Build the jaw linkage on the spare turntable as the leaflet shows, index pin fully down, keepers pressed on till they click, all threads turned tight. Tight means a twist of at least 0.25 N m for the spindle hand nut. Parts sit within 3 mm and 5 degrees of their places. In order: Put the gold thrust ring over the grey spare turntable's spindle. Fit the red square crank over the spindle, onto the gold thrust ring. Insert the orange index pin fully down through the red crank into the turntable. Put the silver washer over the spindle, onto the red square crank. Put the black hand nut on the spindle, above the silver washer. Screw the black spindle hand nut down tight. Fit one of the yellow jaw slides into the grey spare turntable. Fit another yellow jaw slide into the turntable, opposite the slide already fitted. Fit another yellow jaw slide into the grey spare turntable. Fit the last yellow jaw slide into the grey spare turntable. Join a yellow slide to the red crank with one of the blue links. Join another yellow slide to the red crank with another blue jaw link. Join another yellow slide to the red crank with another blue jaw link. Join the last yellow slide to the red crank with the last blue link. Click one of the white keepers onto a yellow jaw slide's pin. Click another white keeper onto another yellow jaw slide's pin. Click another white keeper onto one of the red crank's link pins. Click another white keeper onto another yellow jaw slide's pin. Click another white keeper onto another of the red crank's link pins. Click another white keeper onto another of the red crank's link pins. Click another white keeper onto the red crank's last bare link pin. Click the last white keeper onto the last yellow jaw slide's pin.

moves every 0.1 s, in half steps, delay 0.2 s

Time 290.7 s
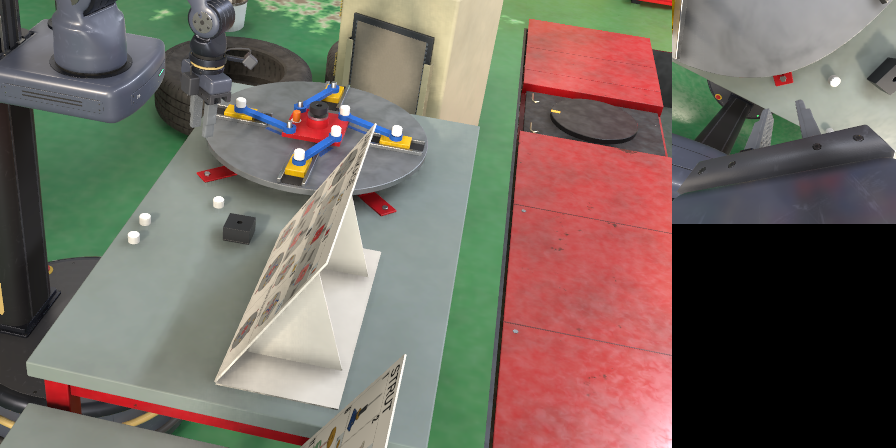C534 R453732649495600497562501422035e434595663

R445518392502498496500
R449512399502500496500
R455510410500500497500
R466512429
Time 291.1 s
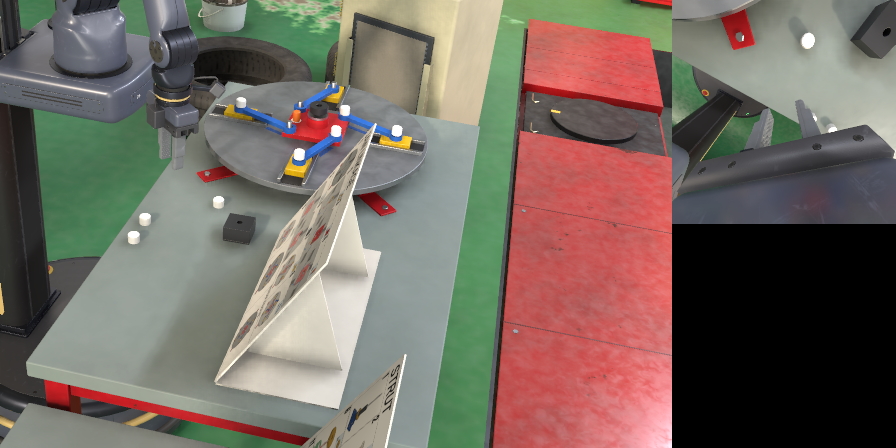C534 R442737627498600500562501422035e426599647

R477514451499500498500
R486514475
R492512488
R497508497
